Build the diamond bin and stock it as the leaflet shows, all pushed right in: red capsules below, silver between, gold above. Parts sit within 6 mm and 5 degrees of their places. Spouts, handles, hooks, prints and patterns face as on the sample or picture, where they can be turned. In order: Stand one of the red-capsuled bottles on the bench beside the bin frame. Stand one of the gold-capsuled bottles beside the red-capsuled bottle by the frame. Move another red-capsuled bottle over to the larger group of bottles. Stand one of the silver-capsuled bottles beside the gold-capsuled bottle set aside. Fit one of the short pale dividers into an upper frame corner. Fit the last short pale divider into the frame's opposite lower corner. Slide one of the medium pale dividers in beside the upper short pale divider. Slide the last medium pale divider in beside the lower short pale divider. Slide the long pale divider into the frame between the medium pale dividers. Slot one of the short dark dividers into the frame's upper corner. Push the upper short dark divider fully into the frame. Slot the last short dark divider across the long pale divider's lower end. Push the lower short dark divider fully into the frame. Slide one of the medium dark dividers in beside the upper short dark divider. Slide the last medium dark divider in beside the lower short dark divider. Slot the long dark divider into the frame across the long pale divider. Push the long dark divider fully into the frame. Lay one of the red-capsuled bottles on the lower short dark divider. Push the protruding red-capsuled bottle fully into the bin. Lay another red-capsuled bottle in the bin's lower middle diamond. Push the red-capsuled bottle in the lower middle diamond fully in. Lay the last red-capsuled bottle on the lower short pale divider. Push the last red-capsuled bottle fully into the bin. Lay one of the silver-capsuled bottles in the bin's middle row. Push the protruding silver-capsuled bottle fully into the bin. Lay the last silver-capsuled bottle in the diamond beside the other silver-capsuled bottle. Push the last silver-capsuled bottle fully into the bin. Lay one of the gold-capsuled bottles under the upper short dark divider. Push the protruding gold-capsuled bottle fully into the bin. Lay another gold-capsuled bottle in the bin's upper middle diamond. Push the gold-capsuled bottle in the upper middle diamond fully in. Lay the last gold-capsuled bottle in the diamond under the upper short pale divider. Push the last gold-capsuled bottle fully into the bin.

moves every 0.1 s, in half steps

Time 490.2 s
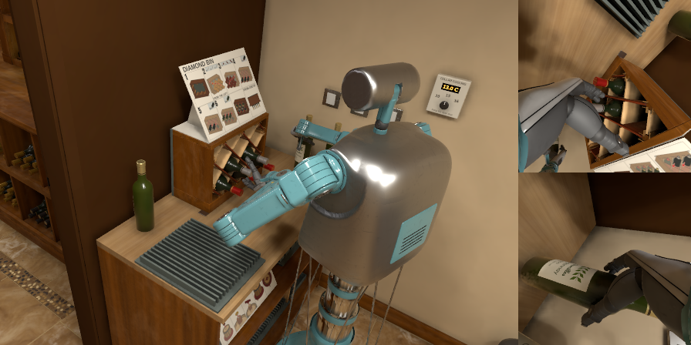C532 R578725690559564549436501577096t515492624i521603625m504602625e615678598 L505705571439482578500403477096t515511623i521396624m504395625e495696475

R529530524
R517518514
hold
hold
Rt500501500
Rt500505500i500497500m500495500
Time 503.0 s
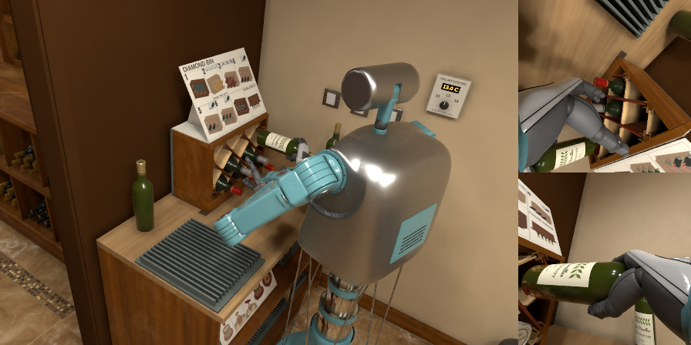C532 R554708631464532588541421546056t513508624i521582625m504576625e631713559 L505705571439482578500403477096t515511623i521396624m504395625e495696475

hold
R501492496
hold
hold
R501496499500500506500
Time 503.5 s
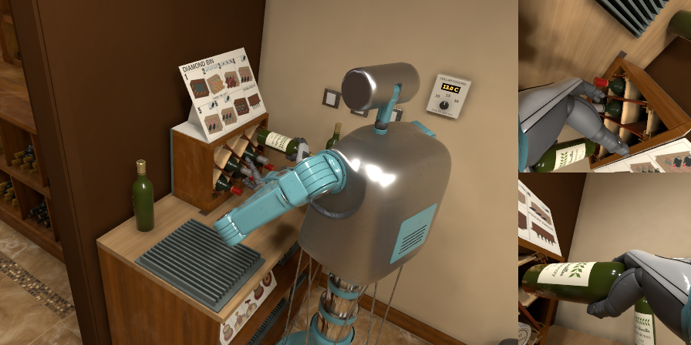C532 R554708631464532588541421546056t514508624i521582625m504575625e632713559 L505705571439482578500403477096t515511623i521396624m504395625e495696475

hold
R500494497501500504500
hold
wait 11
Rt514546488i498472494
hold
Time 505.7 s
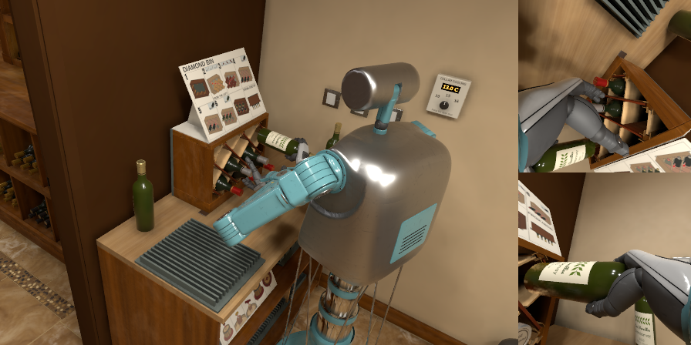C532 R554708631464532588542422546056t517508624i519582625m503575625e632713559 L505705571439482578500403477096t515511623i521396624m504395625e495696475

hold
hold
Rt509545489
hold
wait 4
R500496503498498507500
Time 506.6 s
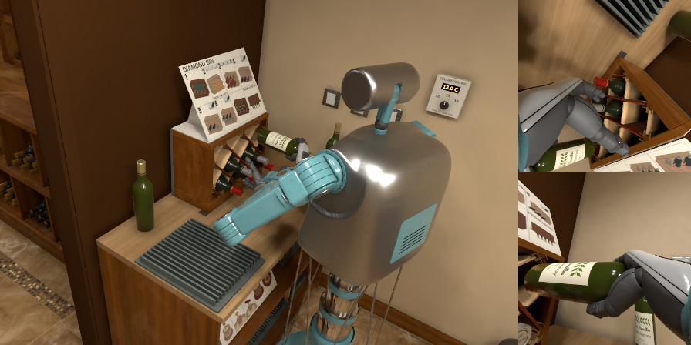C532 R554708631464532588542422546056t515508624i519582625m503575625e632713559 L505705571439482578500403477096t515511623i521396624m504395625e495696475

R498500507496494510500
R497500508496494510500
R498500507496494510500
R499496504
hold
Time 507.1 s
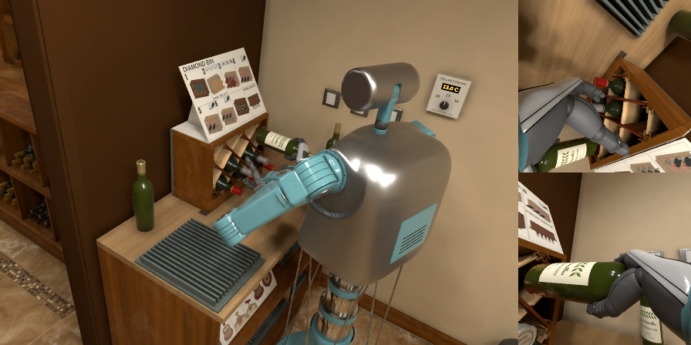C532 R553709633458534584543426552056t515508624i519582625m503575625e632713560 L505705571439482578500403477096t515511623i521396624m504395625e495696475

Rt509545489i501473494
hold
R501494496501500504500
hold
hold
R501494499501500504500
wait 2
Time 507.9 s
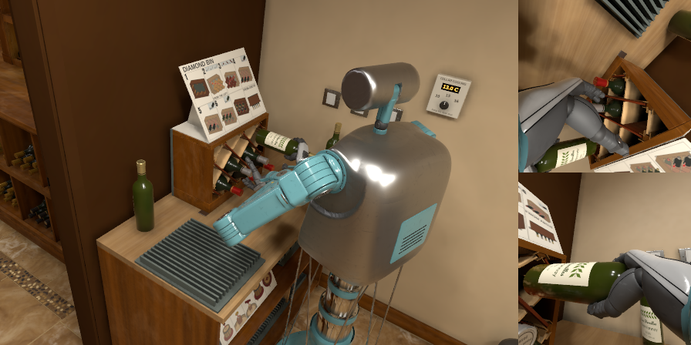C532 R553709633458534584543426551056t514508624i520582625m503575625e632713560 L505705571439482578500403477096t515511623i521396624m504395625e495696475

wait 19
R500494497501500504500
R497494500
R493494501
R491494503500498503500
R490494504
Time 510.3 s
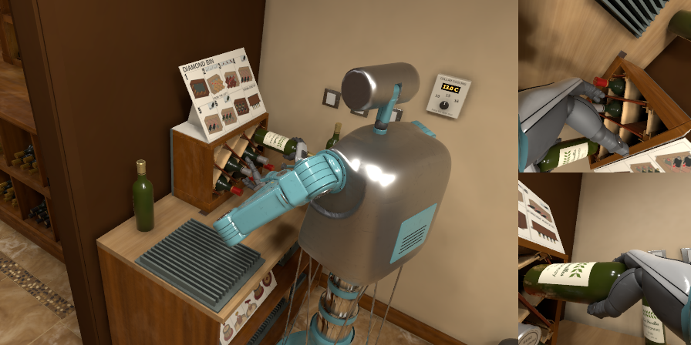C532 R551709634457534584543426552056t514508624i520582625m503575625e631712561 L505705571439482578500403477096t515511623i521396624m504395625e495696475

R491494506
R491494503
R491494503
R491494503
R494494503t511545489
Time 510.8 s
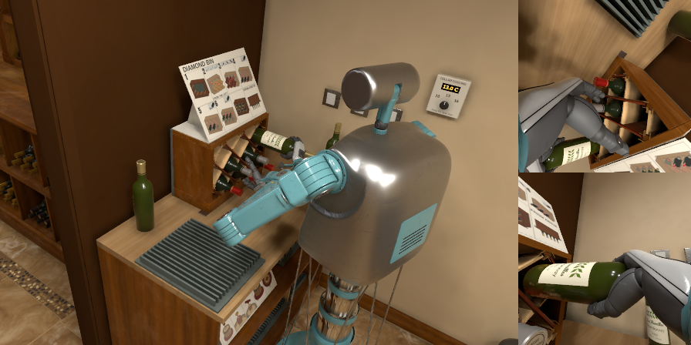C532 R548709636457534584543426552056t514508624i520582625m503575625e628711562 L505705571439482578500403477096t515511623i521396624m504395625e495696475

hold
hold
hold
R484494507
R470494518
R460494525
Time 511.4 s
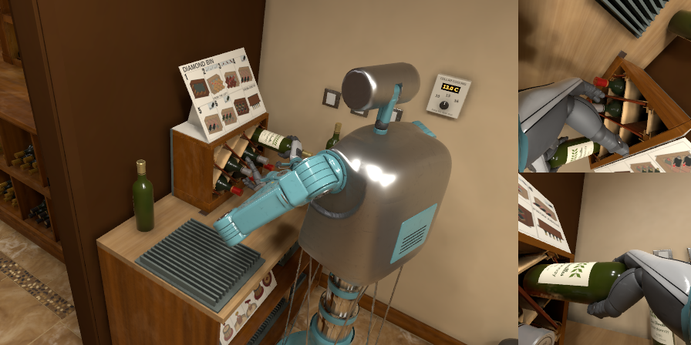C532 R545709638457534584543426552056t514508624i520582625m503575625e624710563 L505705571439482577500403477096t515511623i521396624m504395625e495696475

R459494524
R459492524
R459494524
R457494525
R457494525e450462526
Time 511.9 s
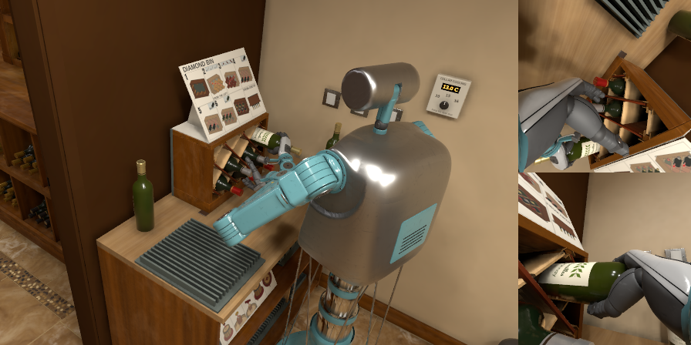C532 R533709645457534584543426552056t514508624i520582625m503575625e611703567 L505705571439482577500403477096t515511623i521396624m504395625e495696475

R457494525e449454530
R459492526e446450525
R460492522e443448519
R467490518e446448511
R483490511e467466504
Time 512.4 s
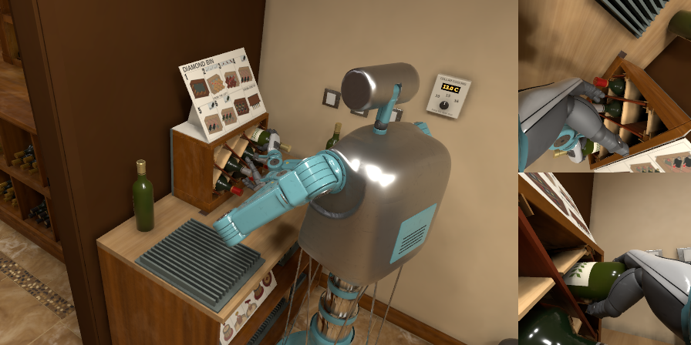C532 R522710652457534584543426552056t514508624i520582625m503575625e596690573 L505705572439482577500403477096t515511623i521396624m504395625e495696475

R494490503e490486501
hold
hold
hold
R501496499501500499500t508531495i500482497m500494498
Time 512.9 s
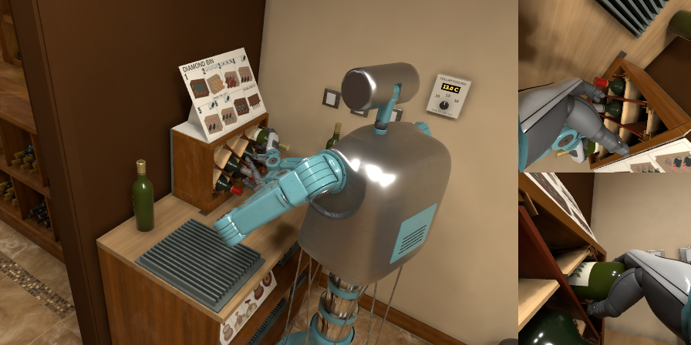C532 R522710653457534584543426552056t514508624i520582625m503575625e594688573 L505705572439482578500403477096t515511623i521396624m504395625e495696475

Rt502507500i500496500m500498500
Rt500499500i500501500m500501500
Rt500499500i500502500m500502500
Rt501499500i500502500m500502500
Rt502500500i500503500m500502500
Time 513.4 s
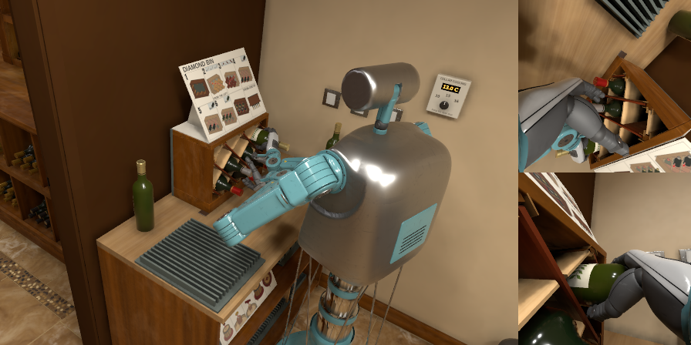C532 R522709653457534584542425551063t512503624i520584625m503578625e594688573 L505705571439482578500403477096t515511623i521396624m504395625e495696475

Rt503497500i500506500m500510500
R500500500t504494500i501511500m501517500
Rt504488500i501515500m501520500
Rt504484498i501515499m501519500
R501504501497500500500t503487497
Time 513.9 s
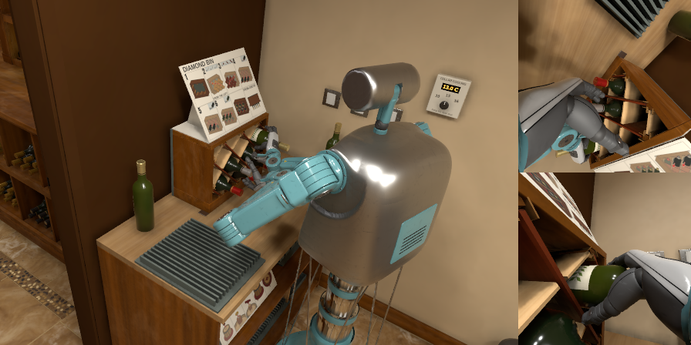C532 R522709653457534584542425551095t516490623i521602625m504599626e594688573 L505705571439482577500403477096t515511623i521396624m504395625e495696475

Rt502491497i500503500
Rt501496498
Rt499500499
Rt500502500
Rt500505502
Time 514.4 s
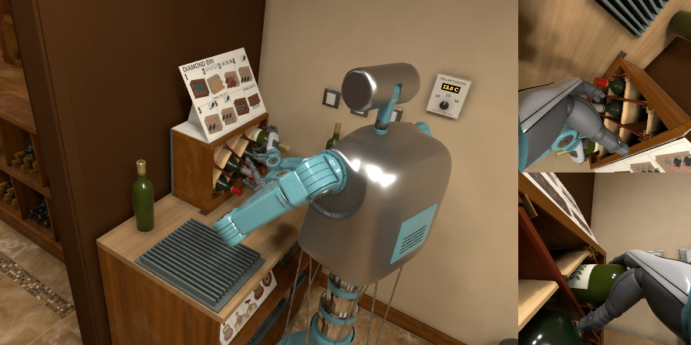C532 R522709653457534584542426552096t517484621i521604624m504605625e594688573 L505705571439482577500403477096t515511623i521396624m504395625e495696475

Rt500505502
Rt499504502
hold
Rt498500501
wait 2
Rt500501500
hold
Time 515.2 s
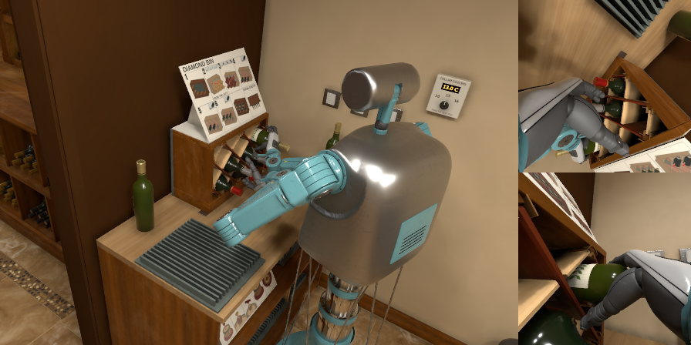C532 R522709653457534584542426552096t515489623i521604624m504605625e594688573 L505705571439482577500403477096t515511623i521396624m504395625e495696475

Rt500502500
hold
hold
Rt500499500
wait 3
Rt500501501
hold
Rt501501501
hold
Rt501502501
hold
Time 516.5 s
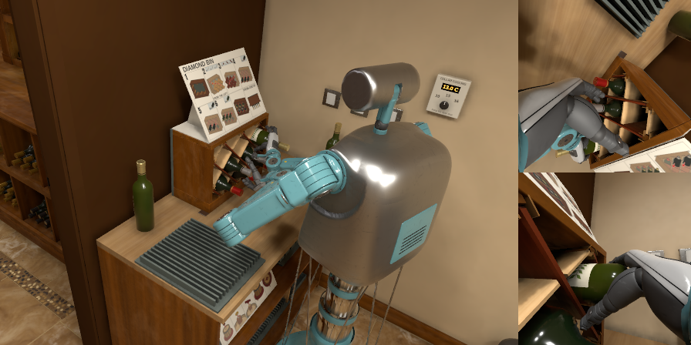C532 R522709652457534584542426552096t515488623i521604624m504605625e594688573 L505705571439482577500403477096t515511623i521396624m504395625e495696475

Rt501504501
hold
R499496499
R497496497
R496498496t500501500
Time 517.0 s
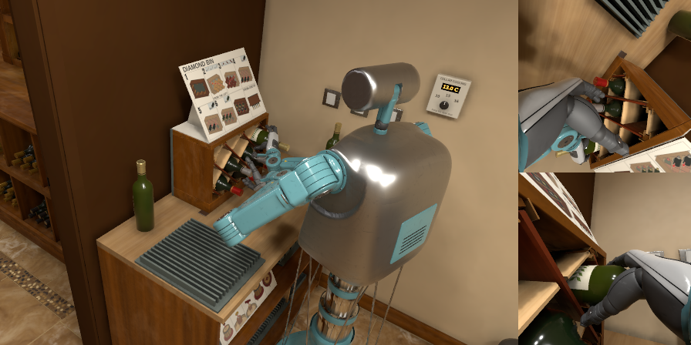C532 R521709652457534584542426552096t516491624i521604624m504605625e594688573 L505705571439482578500403477096t515511623i521396624m504395625e495696475

R494498494t499500500
R494496491t499499500e500496506
R496496493t499498500
hold
R502498493
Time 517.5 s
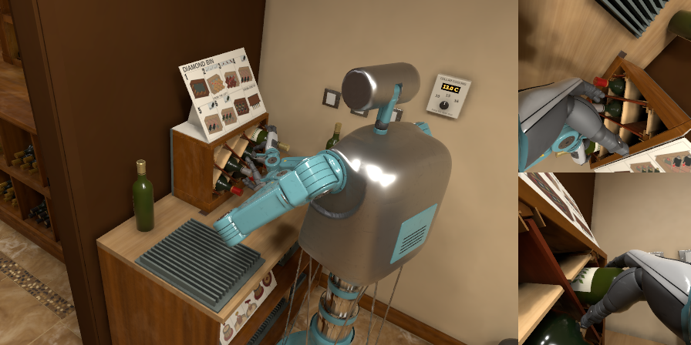C532 R521708651457534584542426552096t515489624i521604624m504605625e594688574 L505705571439482578500403477096t515511623i521396624m504395625e495696475

R514494478e538522516
R532490461e565536523
R545488445500498500500e582546518
R556488437500496497500e589548511
R566500436502490493500
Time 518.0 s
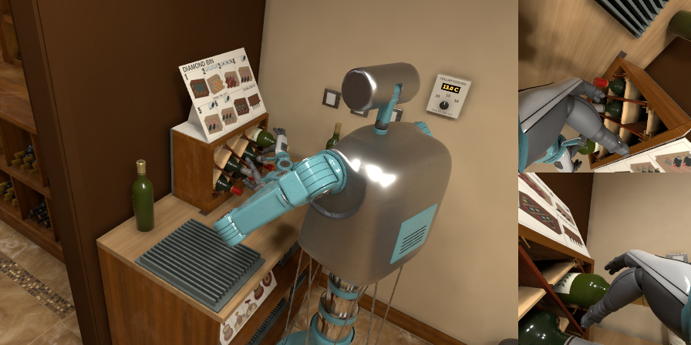C532 R531705638456536582540426554096t515489623i521604624m504605625e612698578 L505705571439482578500403477096t515511623i521396624m504395625e495696475

R574512439502484487500
R581524440502478484500
R581528443503474483500
R573530449503472480500
R561530457503472480500
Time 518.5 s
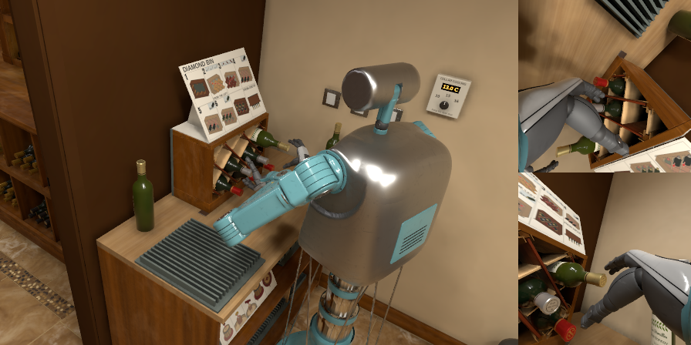C532 R551712622445543572515420559096t515489623i521604624m504605625e644703580 L505705571440482578500403477096t515511623i521396624m504395625e495696475

R544530468502474482500
R529528478500476483500
R517522486500480486500
R510514493502486490500
R504508496
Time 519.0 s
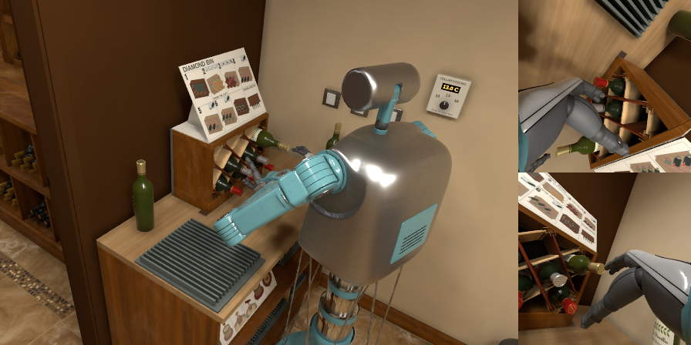C532 R557718617439549562494419559096t515489623i521604624m504605625e659699583 L505705571439482578500403477096t515511623i521396624m504395625e495696475

hold
hold
hold
hold
hold
hold
R499502501
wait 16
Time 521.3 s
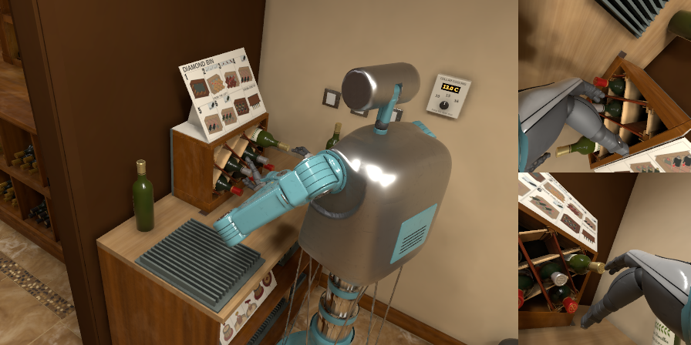C532 R557719617439549562494419559096t515489623i521604624m504605625e659699583 L505705571439482577500403477096t515511623i521396624m504395625e495696475

R489500508
R477500517
R467500524
R460500528
R454500531
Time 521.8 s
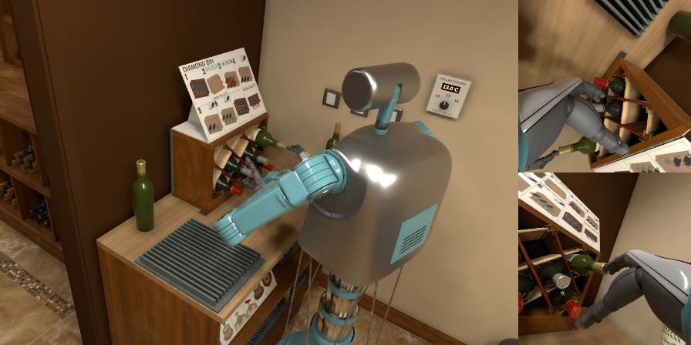C532 R551719621438549562494419558096t515489623i520604624m504605625e653700583 L505705571439482577500403477096t515511623i521396624m504395625e495696475

R452500533
R457500531i502501500e462494512
R466500525
R473500518
R480500514
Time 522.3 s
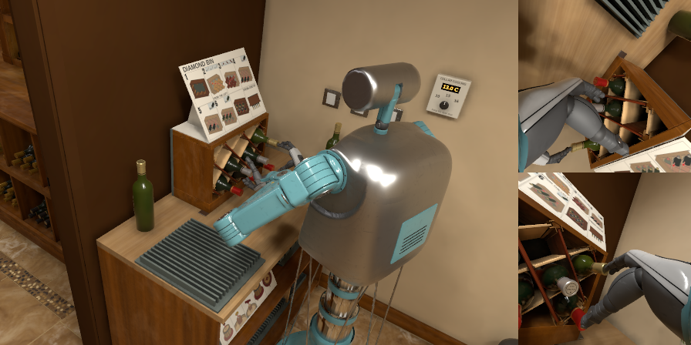C532 R542719627439549562495419558096t515489624i520604625m504605625e643700585 L505705571439482577500403477096t515511623i521396624m504395625e495696475

R487500510
Ri502502499
R506502497i503502499
R517502489
R526502483i501501500
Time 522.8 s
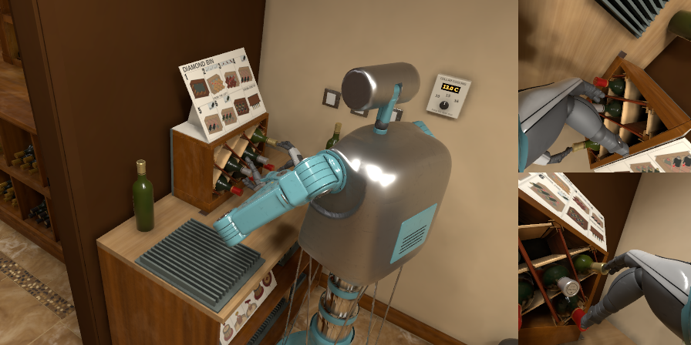C532 R542719627438549562494419558096t515489623i523605624m504605625e644700585 L505705571439482577500403477096t515511623i521396624m504395625e495696475

R526498483i499500501
R517500489
hold
hold
hold
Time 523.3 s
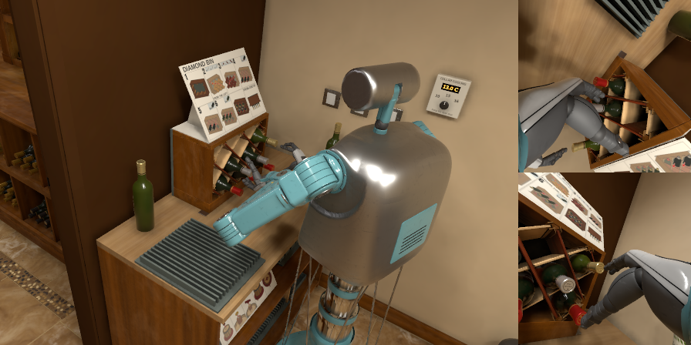C532 R546719625439549562494419559096t515489623i522603625m504605625e648700584 L505705571439482577500403477096t515511623i521396624m504395625e495696475

hold
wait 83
R504500499 L490502498502494493500t500498501i500502501m500502500
R507500496 L479502495504490484500
R510500493 L468504495507484479500
R510498493 L460504494509480475500
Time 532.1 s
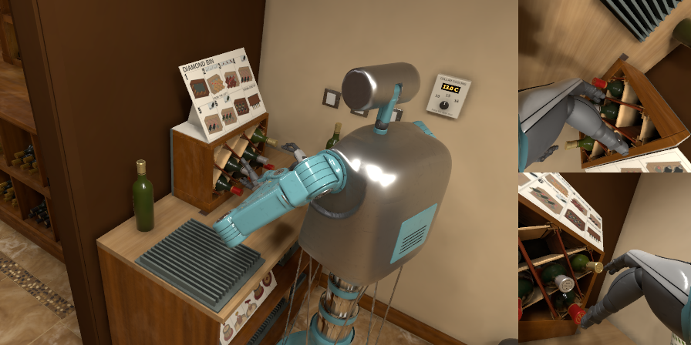C532 R547719624439549562494419559096t515489623i522603625m504605625e649700584 L500705570433486572492404474096t515509624i521397625m504397625e495696474

R513498493499498499500 L456506492510478470500
R514496495 L456506492509476469500
R514492497500496497500 L453504492509476469500
R510488502500494497500 L453504492510478470500
R508486506500494494500 L451504492512478472500
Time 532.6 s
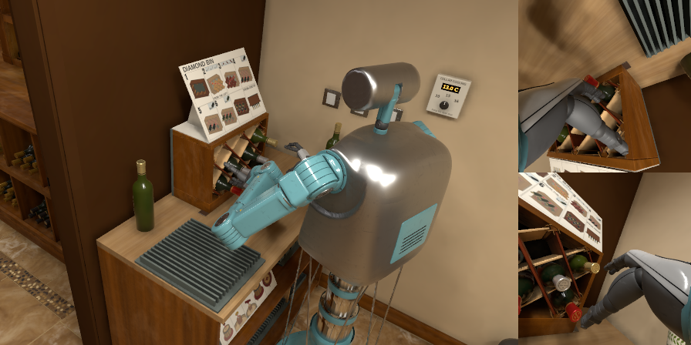C532 R551717623438551559491420559096t515489623i522603625m504605625e654698585 L488707568417501555473412461096t515509624i521398625m504397625e494696471

R504484507500494494500 L449504491512478472500
R506482509500492494500e517478520 L446504488513478470500
R506482509500492494500e518476521 L442504487514478472500
R508482509500492494500 L435502485516478473500
R508480509500492494500 L431502481520480475500
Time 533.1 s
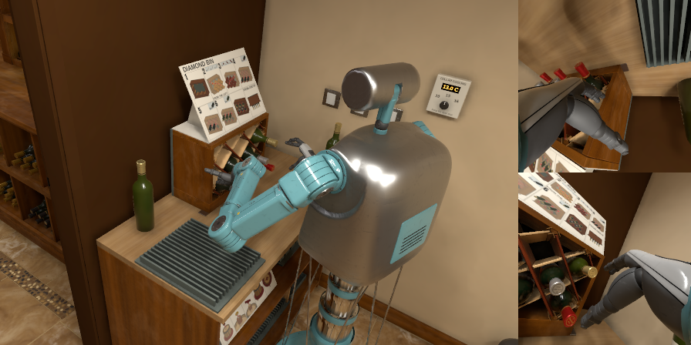C532 R552712625437554555482420558096t515489623i522603625m504605625e659693590 L472709564410518538461427443096t515509624i521398625m504397625e492694466

R508480509500492494500 L428502478522480476500
R508480509500492494500 L428502478526482478500
R510478510501492496500 L432502479526482478500
R510478510501490496500 L438502479523480478500
R508478511501492496500 L444502482523480478500
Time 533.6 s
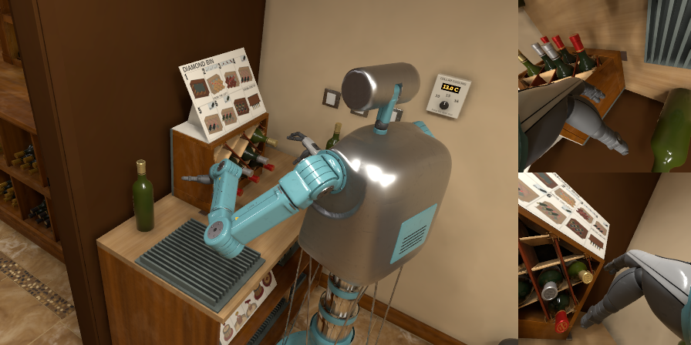C532 R555707627435557550474421555096t515489623i522603625m504605625e664686593 L453710557409531527460451422096t515509624i521398625m504397625e490691457

R507480513501492496500 L445502484524482476500
R506482511500492497500 L445504484524482476500
R506482511501494499500 L446504485523480478500e507506493
R506484511501494499500 L449502485523480478500e509508497
R504486510500494497500 L449502485523480478500
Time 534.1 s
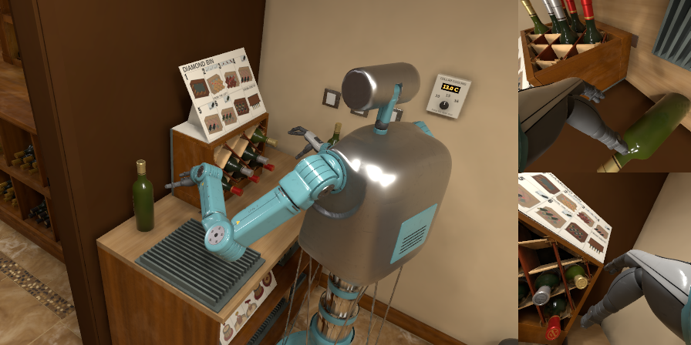C532 R556702630434558547468421553096t515489623i522603625m504605625e668681596 L439711553413546520468479408096t515509624i521398625m504397625e491692454

R503490509500496497500 L449504485522480476500
R501492507500498497500 L448508487522482476500
R501492507500498497500 L449514494516488485500
R501492507501496499500 L455518499509492492500
R501496504500498500500 L473512501504496496500
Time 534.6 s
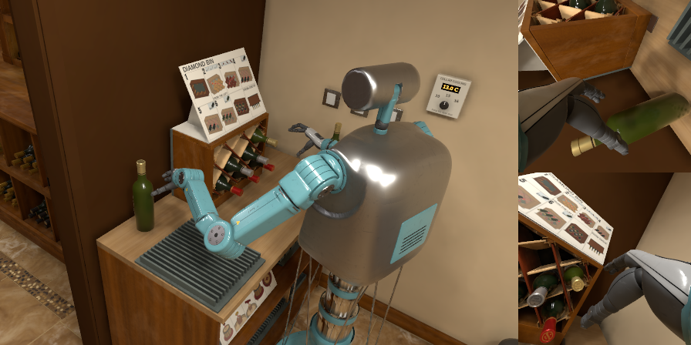C532 R557699632433560545464422551096t515489623i522603625m504605625e669678597 L425715550420557516480499402096t515509624i521398625m504397625e490691456

hold
hold
L500500500
hold
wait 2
L483512503
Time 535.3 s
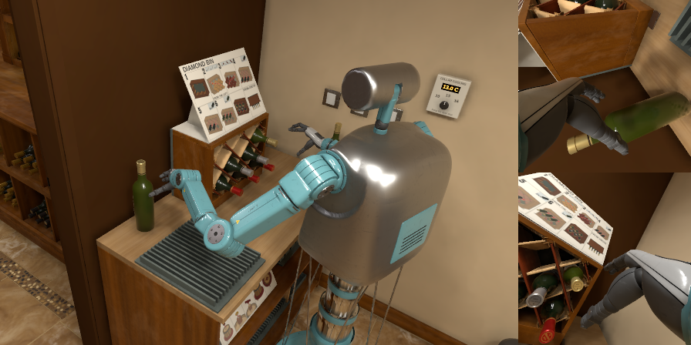C532 R557699632433560545465422552096t515489623i522603625m504605625e669678597 L424715550420557516480500402096t515509624i521398625m504397625e490691456

L467524507
L457530511
L455532511
L456534509
L456534509
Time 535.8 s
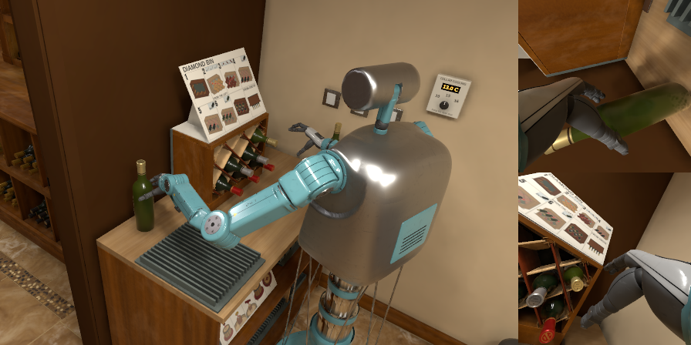C532 R557699632433560545465422552096t515489623i522603625m504605625e669678597 L413723552420558516480500402096t515509624i521398625m504397625e487688463

L459530509
L463524508
L479514504
hold
hold
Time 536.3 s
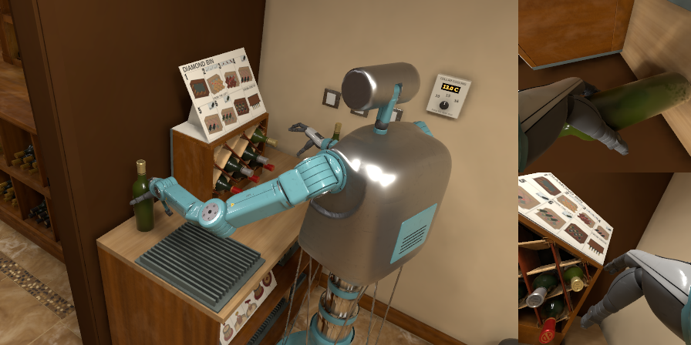C532 R557699632433560545465422552096t515489623i522603625m504605625e669678597 L406728554420557516480500402096t515509624i521398625m504397625e484685470

hold
Lt500497500i500503500m500503500
Lt500495500i500505500m500506500
Lt500499500i500505500
Li500504500m500506501
L499502501i500505500m500505500
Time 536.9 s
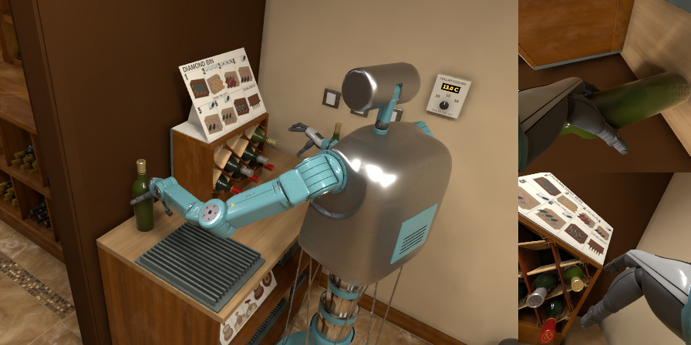C532 R557699632433560545465422552096t515489623i522603625m504605625e669678597 L406728554420557516480500402089t515508624i521404625m504403625e484685470

Lm500505500
Li500504500m500505500
Lt499500500i500505500m500505500
Lm500505500
Lt500501500i500505500m500505500
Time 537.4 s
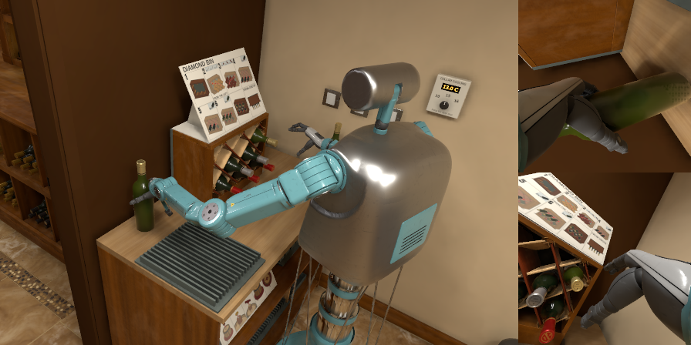C532 R557699632433560545465422552096t515489623i522603625m504605625e669678597 L406728554420557516480500402082t515508624i521411625m504411625e484685470

Li500505500m500505500
Li501500500m500505500
Li500499500m500505500
Li500499500m500505500
Lm500505500
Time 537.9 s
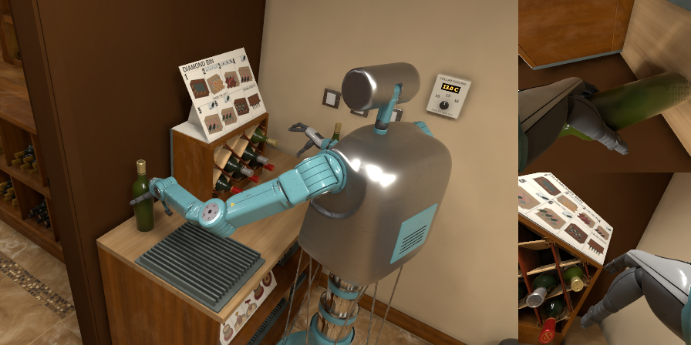C532 R557699632433560545465422552096t515489623i522603625m504605625e669678597 L406728554420557516480500402078t515508624i521412625m504418626e484685470

Lt500495501i500503500m500501499
Lt500481503i500512500m500505499
Lt501465502i500522498m500510497
Lt502456499i499528496m500515497
Lt501462498i499528495m501515496
Lt500464496i499532494m501518496
